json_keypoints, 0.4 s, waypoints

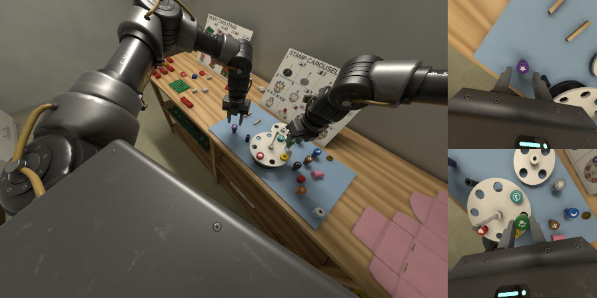R 549 3 139, 15 14 -98, 70 -71 0, 29. L 560 264 87, 0 0 -100, 26 -97 0, 43. Camera 110 39 597, 47 30 -83, 54 -84 0
{"right": {"points": [531.1, -13.9, 256.4, 531.6, 20.5, 138.9, 566.1, -14.2, 139.0]}, "left": {"points": [560.4, 264.0, 206.7, 568.6, 233.8, 86.7, 552.3, 294.7, 86.8]}}

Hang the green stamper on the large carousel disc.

{"right": {"points": [530.9, -13.6, 231.4, 533.2, 19.1, 113.9, 564.1, -12.5, 114.0]}, "left": {"points": [560.0, 264.4, 182.7, 568.3, 234.0, 62.7, 552.0, 294.8, 62.7]}}
